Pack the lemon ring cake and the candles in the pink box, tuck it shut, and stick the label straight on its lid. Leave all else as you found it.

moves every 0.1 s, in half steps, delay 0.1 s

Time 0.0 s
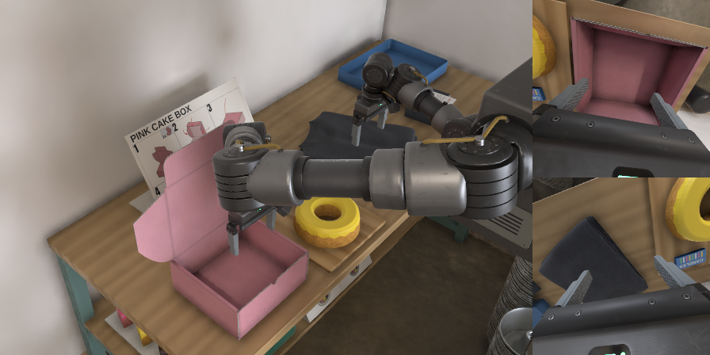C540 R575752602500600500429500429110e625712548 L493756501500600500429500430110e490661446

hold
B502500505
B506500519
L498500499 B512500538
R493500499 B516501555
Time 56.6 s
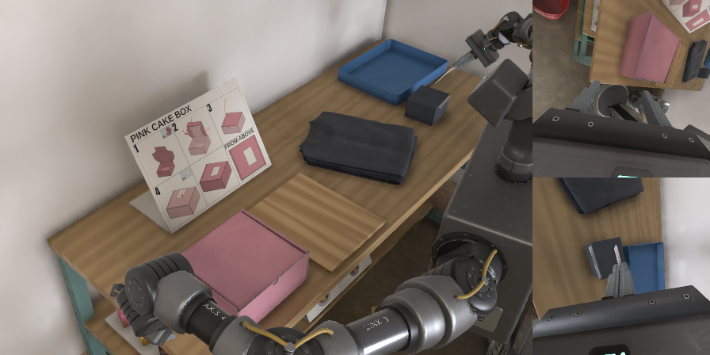C540 R657742687437575520438436545000e689672605 L460734429516583553558448563073e504673358

hold
R484500492498500504500
R465502481495500511500
R430506466491500521500
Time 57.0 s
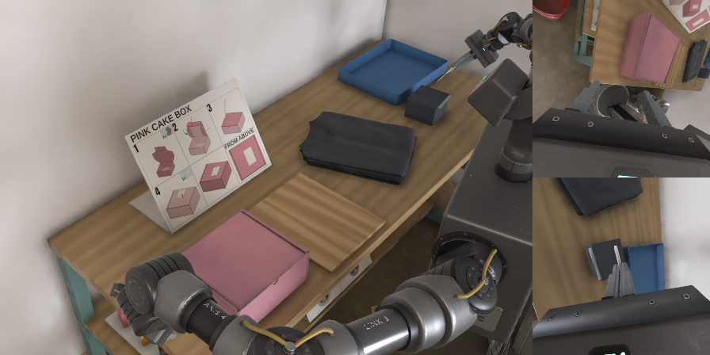C540 R656742686436574519439435545000e690672604 L460734429516583553558448563073e504673358

R402508452486500532500
R382510441483500539500
R375510437482500540500
R372510436482500540500
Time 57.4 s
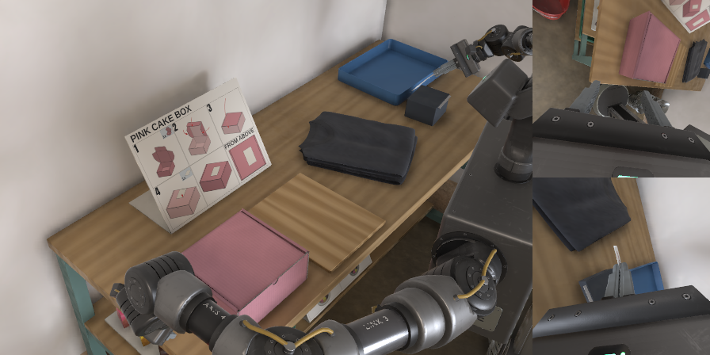C540 R636744676421560513454428552000e692673603 L460734429516583553558448563073e504673358

R372510436482500540500
R371508435482500540500
R377504433482500537500
R381502425482498530500
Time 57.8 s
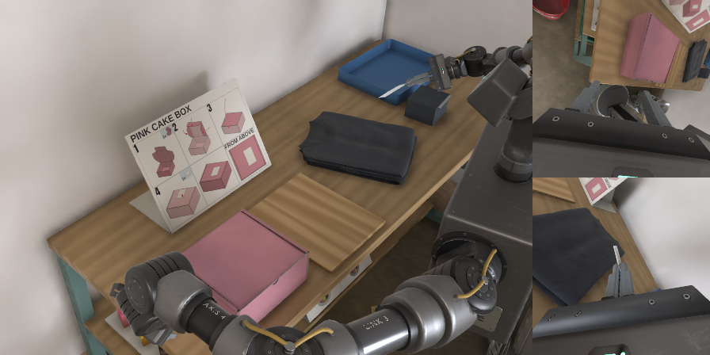C540 R611746664408539507474425561000e692681605 L460734429516583553558448563073e504673358

R386498419482496520500
R392492410483494510500
R399490402482494503500
R405488401483494497500
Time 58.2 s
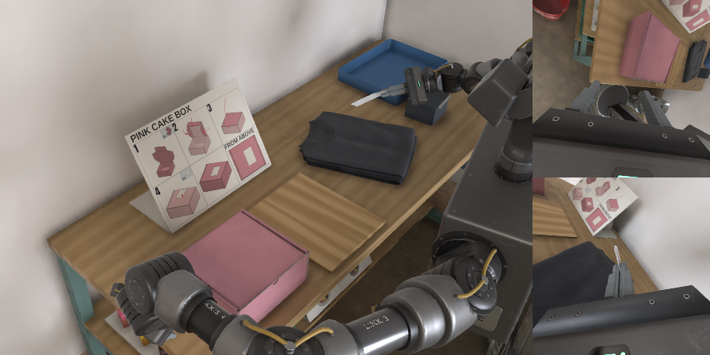C540 R589745648404527501481431569000e690686607 L460734429516583553558448563073e504673358

R404486399482494495500
R404486399481492494500
R405486401481492494500
R404488399481492494500
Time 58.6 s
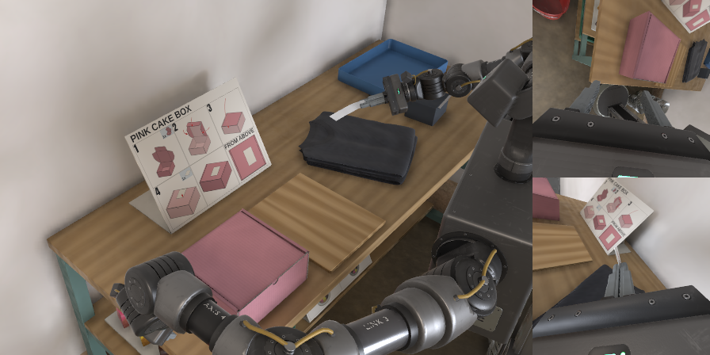C540 R569742628405530493476440577000e688689609 L460734429516583553558448563073e504673358

R405486401482492495500
R406486398482492495500
R404484399482494495500e427574522
R404486399483494493500
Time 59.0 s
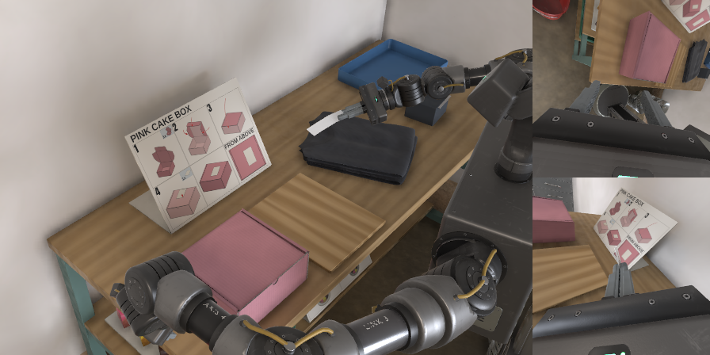C540 R550740608406531485470451582000e679703612 L460734429516583553558448563073e504673358

R404484399483492493500
R404486399481492494500
R404486399482492496500
R404486399482494496500
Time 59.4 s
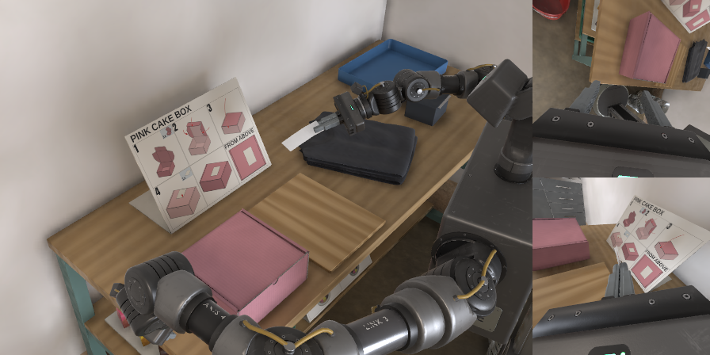C540 R531737588409533476464463586000e660716616 L460734429516583553558449563073e504673358

R405486401484494494500
R407486397485494493500
R409488395489494491500e362512478
R418494391501496484500
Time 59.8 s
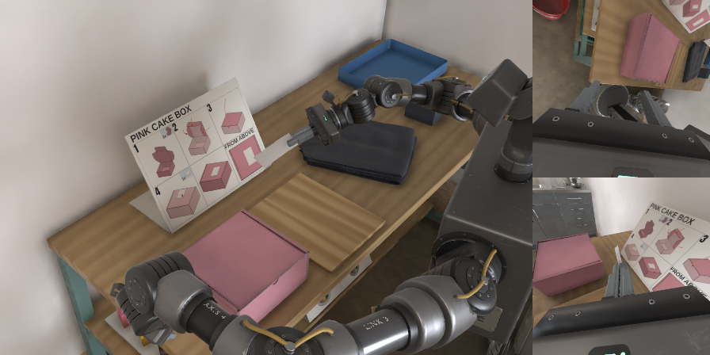C540 R512734568411533469459474588000e633725614 L460734429516583553558449563073e504673358

R427502390515496477500
R438506385530498469500
R445512384539500462500
R450512381547500459500
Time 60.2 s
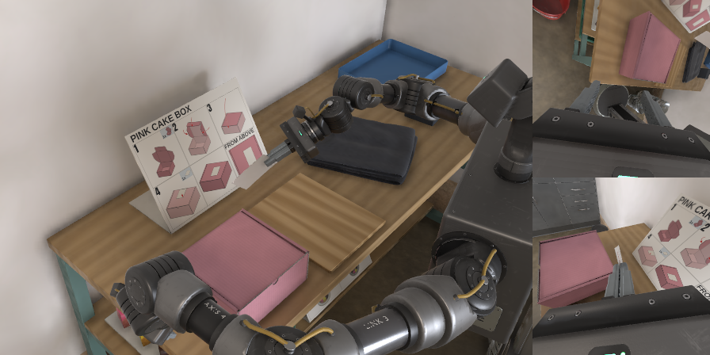C540 R498735546419551472453471583000e603720607 L460734429516583553558449563073e504673358

R453512381550500460500e320346367
R456510382550500460500e343320337
R456510389550500460500e375320309
R461506400545500463500e409348295
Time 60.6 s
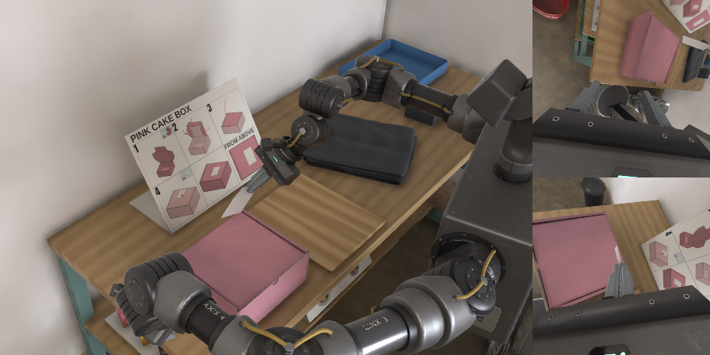C540 R488738523437577493443460572000e568692583 L460734429516583553558448563073e504673358

R467504415537500469500e441386302
R478502437525500477500e468428344
R487500460517500486500e484464394
R496502483
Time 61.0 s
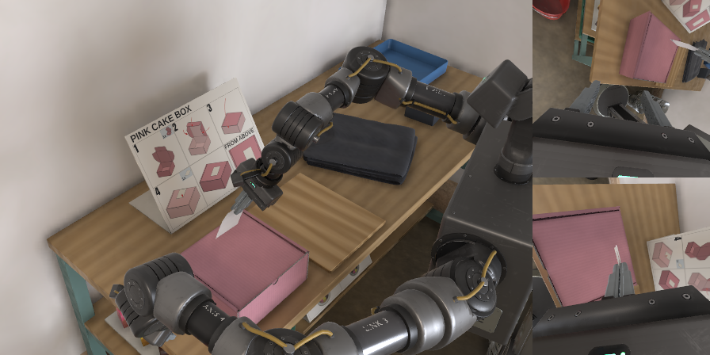C540 R482739507453587512435456562000e554669546 L460734428516583554558448563073e504673358

hold
hold
R500500500
hold
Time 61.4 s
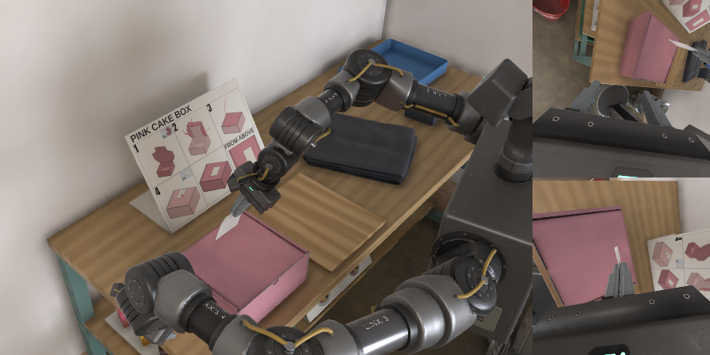C540 R482739507454588514434456561000e554667540 L460734429516583553558448563073e504673358

R499506498
R500518500
R502532499
R507540495
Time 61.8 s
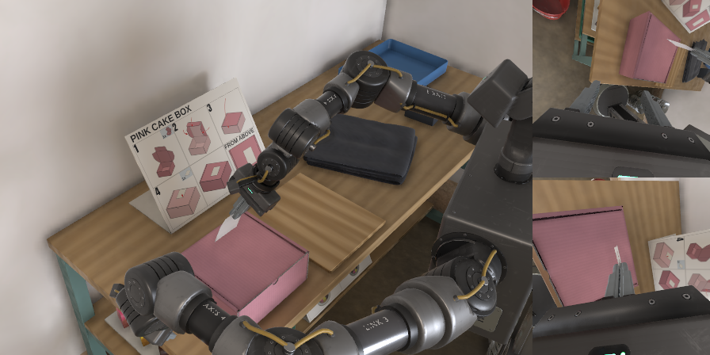C540 R482741506454588514434456561000e553668540 L460734429516583553558448563073e504673358

R514540488
R524534478
R528530473
R529530472
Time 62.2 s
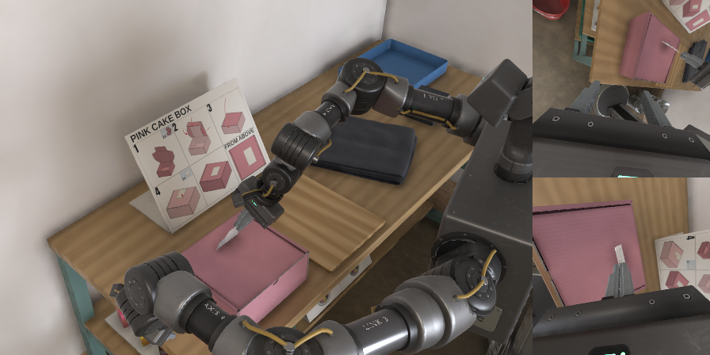C540 R485749503454588514434456561000e552672540 L460734429516583553558448563073e504673358

R525534477
R523538481
R517540486
R514538488
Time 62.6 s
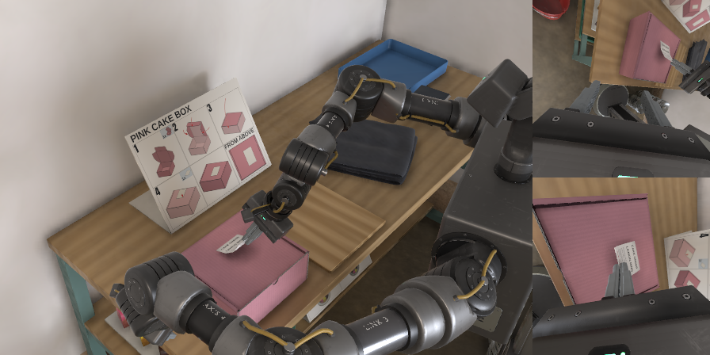C540 R489755499454588514434456561000e551676538 L460734429516583553558448563073e504673358

R510534493
R507528495
R503524498
R502520499
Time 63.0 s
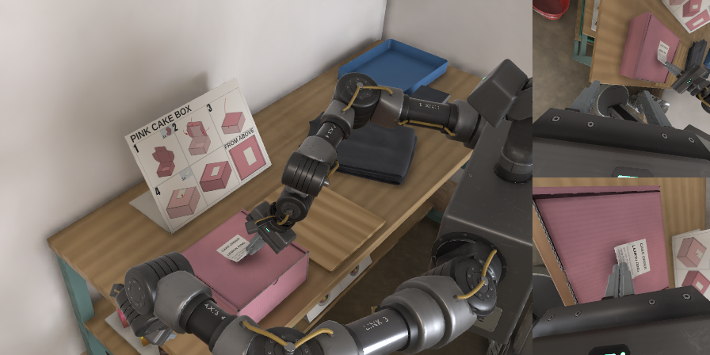C540 R491762497454588514434456561000e550681537 L460734429516583553558448563073e504673358

R500514500
hold
hold
hold
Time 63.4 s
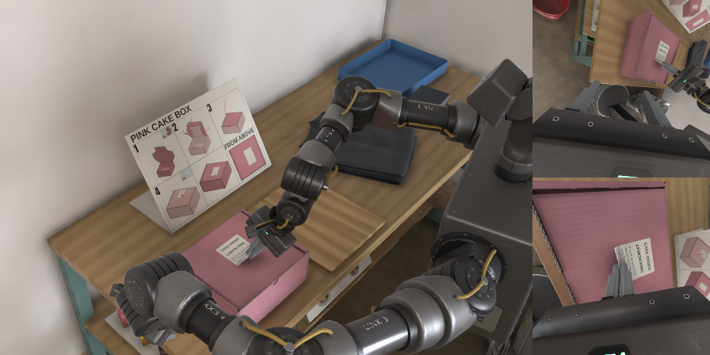C540 R491764497454588514434456561000e550683537 L460734429516583553558448563073e504673358

R503500500500500500516
hold
hold
hold
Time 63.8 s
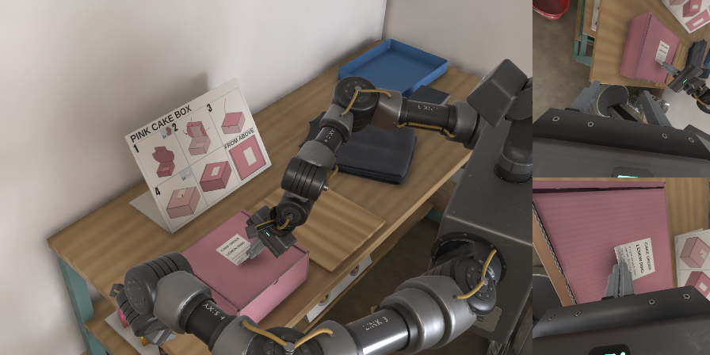C540 R491765497454588514434456561000e550683537 L460734429516583553558448563073e504673358

hold
hold
hold
hold
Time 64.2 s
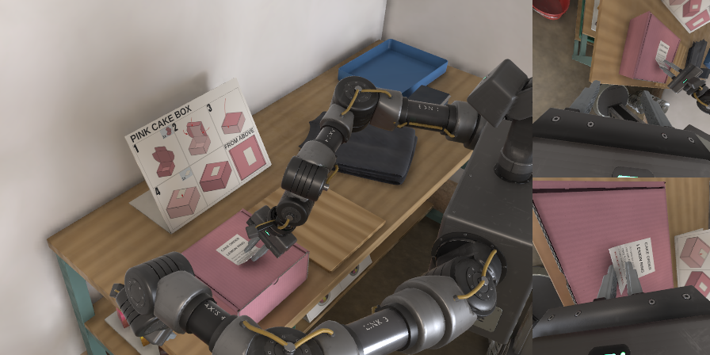C540 R491764497454588514434456561016e550683537 L460734429516583553558448563073e504673358

R503498498
R510494490
R522492479
R532494472e499484478
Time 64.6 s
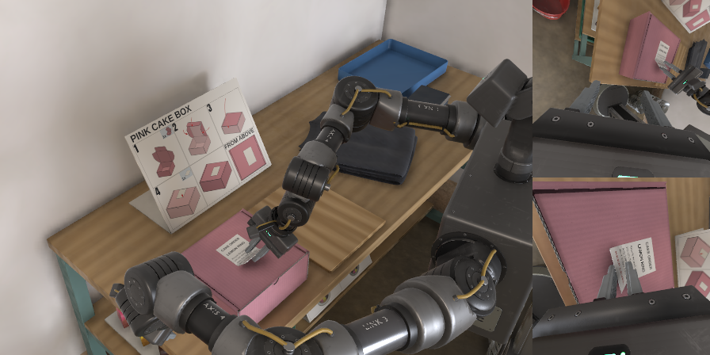C540 R492764496454588514434456561016e550682537 L460734429516583553558448563073e504673358

R534490471e502472474
R526480474e505464479
R506480488493498500484e505480511
R480494507480494502500e507504559
